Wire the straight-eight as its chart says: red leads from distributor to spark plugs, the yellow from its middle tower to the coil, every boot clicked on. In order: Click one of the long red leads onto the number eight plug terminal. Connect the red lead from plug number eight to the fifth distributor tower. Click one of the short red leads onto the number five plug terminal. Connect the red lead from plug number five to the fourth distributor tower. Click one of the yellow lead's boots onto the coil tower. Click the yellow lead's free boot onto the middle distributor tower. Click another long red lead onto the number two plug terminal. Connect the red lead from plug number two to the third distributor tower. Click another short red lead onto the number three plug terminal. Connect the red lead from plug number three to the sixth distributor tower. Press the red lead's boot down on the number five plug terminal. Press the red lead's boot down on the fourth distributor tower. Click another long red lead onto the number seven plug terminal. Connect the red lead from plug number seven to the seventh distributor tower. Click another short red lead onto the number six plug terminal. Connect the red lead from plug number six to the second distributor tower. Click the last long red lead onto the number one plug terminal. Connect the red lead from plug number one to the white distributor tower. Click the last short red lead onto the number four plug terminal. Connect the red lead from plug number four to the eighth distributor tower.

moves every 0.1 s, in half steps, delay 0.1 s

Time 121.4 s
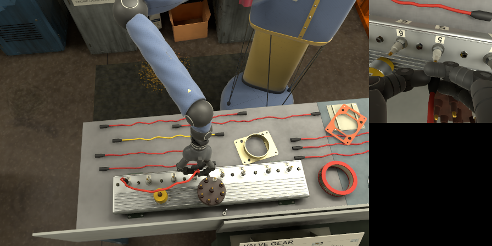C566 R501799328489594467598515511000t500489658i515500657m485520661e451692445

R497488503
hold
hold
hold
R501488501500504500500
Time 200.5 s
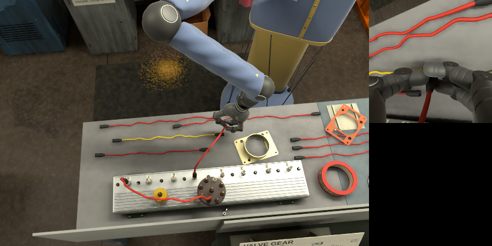C566 R539820387469595495591528470000t500486658i515499656m485516662e480676417

R535458428486526509500e599444448
R537454423483530509500t500513492i500496497m500479487e596452453
R537454423482530508500t500515492i500495497m500478487e606448457
R536454421482530508500e604458460
R537452420482528508500t500517490i500494496m500476485e598476463
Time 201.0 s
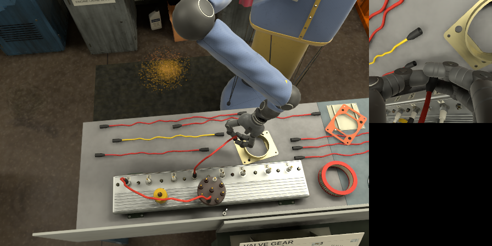C566 R549808366460591491577528443000t500487658i515499656m485516662e504661406

R535454423482528508500t500517489i500493495m500475484e607468469
R529454423482526508500t500518489i500492495m500474484e600474473
R520454420483524506500e574494477
R501458421487520505500e552502483
R478460421492516503500t500519488i500492494m500473483e561488488
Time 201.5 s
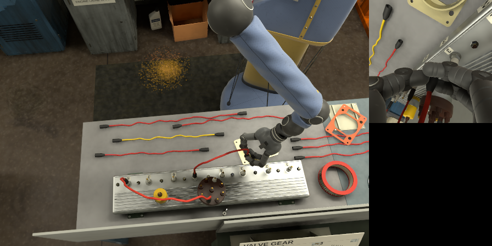C566 R557795343452587489558522421000t500487658i515498656m485517662e527650400

R464462422496514502500e552488491
R458458422497512500500t500520488i500491494m500472482e529506489
R451462424497510500500i500491493e519522485
R448464424497510500500t500518489i500493494m500473483e526530481
R450474433499510501500t500520487i500491493m500471481
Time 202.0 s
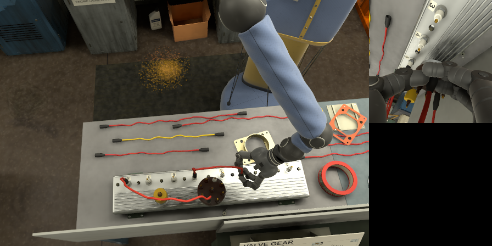C566 R547785322450586493548521415000t500487658i515498656m485517662e535646400

R453484445499510501500
R455494455497510500500
R452500463497510500500
R448506467499510501500
R450510469500510500500
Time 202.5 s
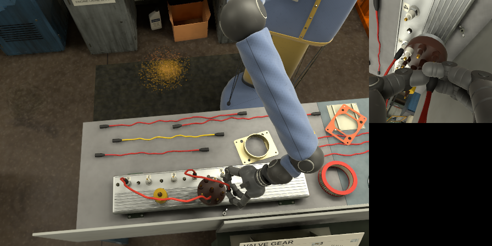C566 R532781305449586499537521410000t500487658i515498656m485517662e536652397

R460510476499508501500
R470506485499504501500
R484502496499502501500
hold
Rt500520488m500471480
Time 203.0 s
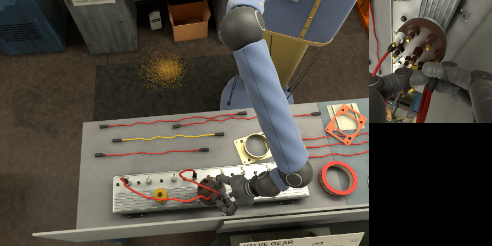C566 R524783300449586502532521408000t500487658i515498656m485517662e536659395

hold
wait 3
R497500506
hold
hold
hold
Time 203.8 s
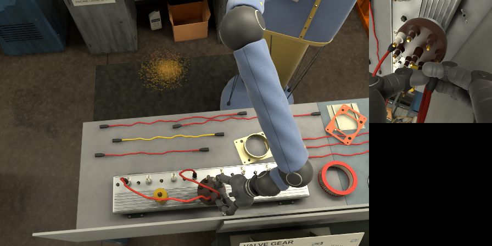C566 R524783300449586501532521408000t500487658i515498656m485517662e536659395

R496504504499500501500
R496508504496500504500
R499510504495500506500t500519489m500470479
R499510504
R499512504499500501500
R499512504
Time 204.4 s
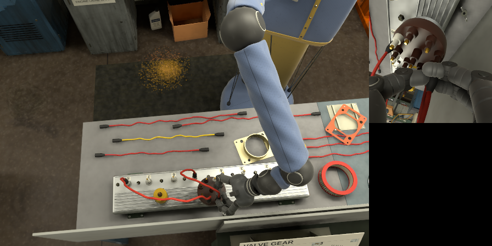C566 R524785300446584499532519407000t500487658i515498656m485517662e537660394

R499512504
R496512504
R497512506
R500514506
R499498504
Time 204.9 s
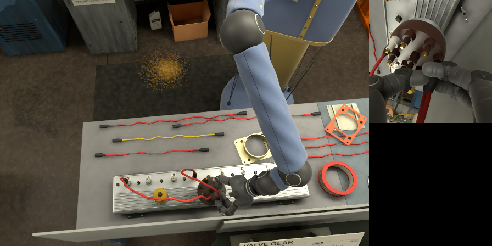C566 R524788300446584499531519407000t500487658i515498656m485517662e536662394

hold
hold
R500496506
hold
hold
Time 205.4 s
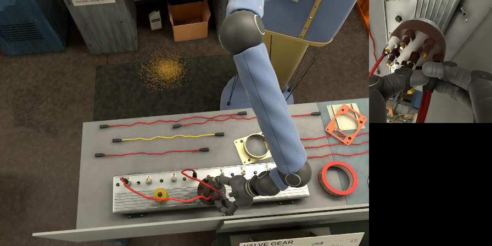C566 R524788300446584499532519407000t500487659i515498656m485517662e536662394

R500504506
R500510506m500469477
R502516504i500490492
R502520504
R502522504t500520489
R502526504
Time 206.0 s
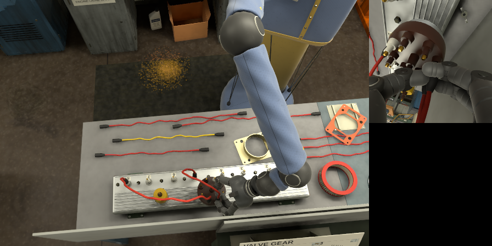C566 R524789300445584499531519407000t500487658i515498656m485517662e536663393

hold
Rt500523483m500474486
hold
hold
R502508504t500512493i500495497m500486494
R502502504t500500501i500500501m500499500
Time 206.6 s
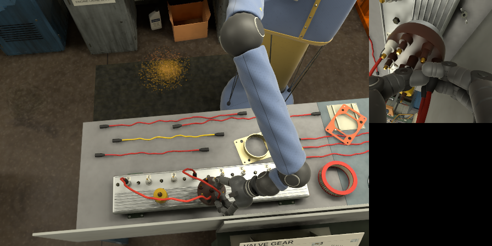C566 R524791300445584498531519407000t500487658i515497656m485517661e537664393

R502500504t500498500i500502500m500501500
R500498506t500497500i500503500m500502500
R499496504t500497499i500504499m500503499
R500492506t500492500i500514502m500507499
R510490507t500487501i500522503m500510498
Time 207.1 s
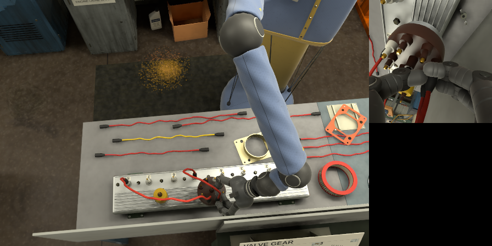C566 R524790300446584499532519407003t500483659i515500656m485519662e536664393

R520490511t500491500i500520503m500506499
R529486516501498501500t500497500i500513502m500500499
R533482523504494501500i500506501e541508489
R536480537510488501500e535496495
R540476551513482498500t500501500e524488498
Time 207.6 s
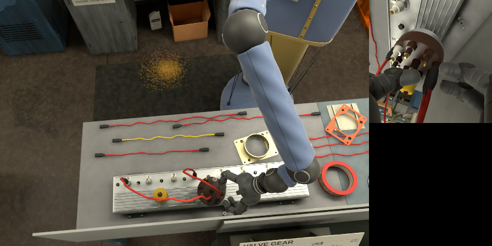C566 R531787303445584499534521408027t500474659i515522659m485525660e539660394

R534478560513482495500e509480505
R527486570514482494500e492484509
R518496586512482490500e465484514
R508504599511482486500e443482523
R504508606511482483500e433486527
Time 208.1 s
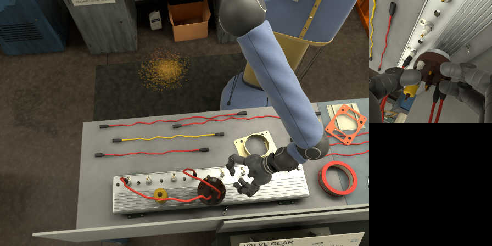C566 R540782320449586498550528418026t500475659i515523660m485524660e533647400

R503510607514482483500e429492529
R500510605514480483500e429496529
R494510599514478483500e430498530
R481512590514472485500e430502533
R467514579515464487500e436504533
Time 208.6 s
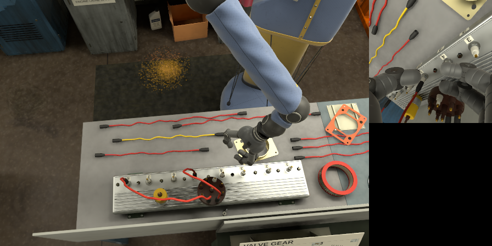C566 R542785348462593498570527434026t500475659i515523660m485524660e511639412

R450516568517458488500e429516535
R439514558518452490500e413536536
R434518556518450490500e415540538
R432518551517450491500e416542542
R429518546515450492500e416550545
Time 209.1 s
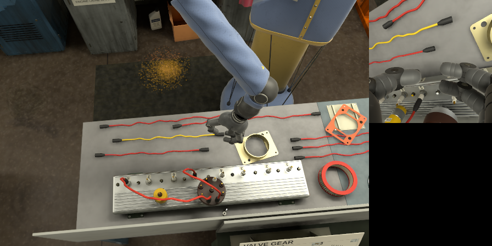C566 R528789365472596499592526473026t500475659i515523660m485524660e486641426

R423520538513450493500
R414520526513450493500e431542547
R404522517511450494500e426558549
R398526511510452493500e426570552
R397526510510452493500e435566551
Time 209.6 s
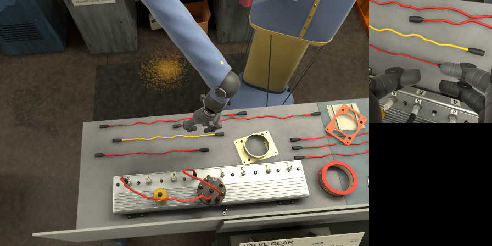C566 R509794373479598500596521518026t500475659i515523660m485524660e462652444

R401524508508450494500e443566548
R401524508507450493500e452564545
R398526509507450493500e462546544
R400524507504450493500e466554539
R401524508504450493500e470550535
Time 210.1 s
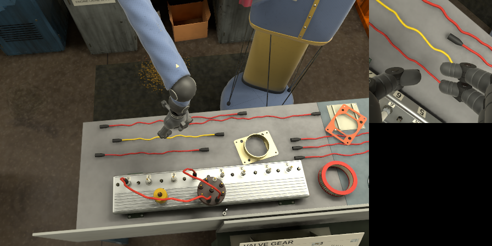C566 R478802376487599500575510565026t500475659i515523660m485524660e445667463

R398526511504450493500e475550529
R398524509503450494500e479548525
R398526509503450494500
R400524507501450493500e492536506
R401526508501450493500e493540502
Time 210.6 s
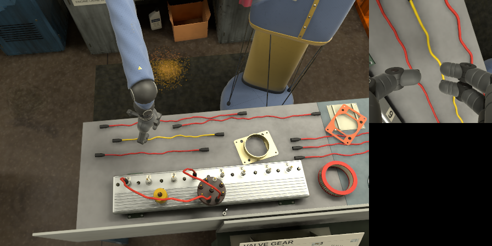C566 R450809378494600500537502593026t500475659i515523660m485524660e436678477

R401528508500452494500e498534490
R405534507498456496500e501540482
R424548505500470497500e502552477
R442558503499484499500e506554467
R465550500e509540464
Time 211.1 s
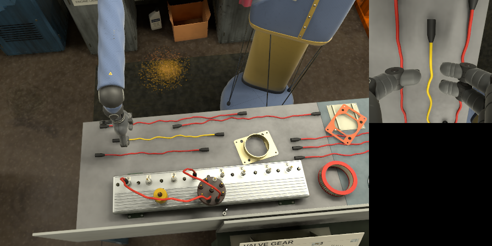C566 R424819379500600501497499600026t500475659i515523660m485524660e434688480

R480534501
R493516502
R499506504
hold
R499500504
